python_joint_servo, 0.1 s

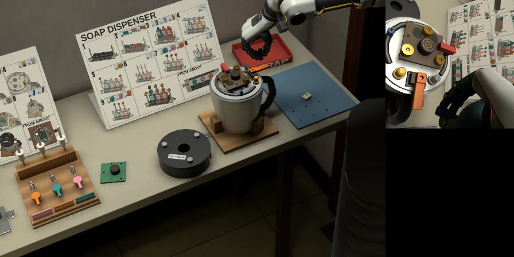R joints -12 68 117 50 -66 17, 394 -448 1001, -16 -16 -97, 98 13 -18, 7, tips 15 36 124, 24 58 125, 6 58 125, -10 43 56, -22 42 50. Torso joints 452. Base. Camera 206 1011 2150, 19 -69 -70, -98 -20 -7
arm.servo_j([-0.205, 1.183, 2.036, 0.871, -1.146, 0.297])
arm.gripper.move(0.007)
arm.move_thumb(0.015, 0.036, 0.124)
arm.move_index(0.024, 0.058, 0.125)
arm.move_middle(0.006, 0.058, 0.125)
arm.move_ring(-0.010, 0.043, 0.056)
arm.move_little(-0.022, 0.042, 0.050)
torso.move(0.452)
base.move(0.000, 0.000, 0.000)

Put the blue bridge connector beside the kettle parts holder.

arm.servo_j([-0.356, 1.161, 1.952, 0.750, -0.966, 0.429])
arm.gripper.move(0.000)
arm.move_thumb(0.016, 0.051, 0.118)
arm.move_index(0.023, 0.050, 0.122)
arm.move_middle(0.005, 0.051, 0.121)
arm.move_ring(-0.010, 0.042, 0.056)
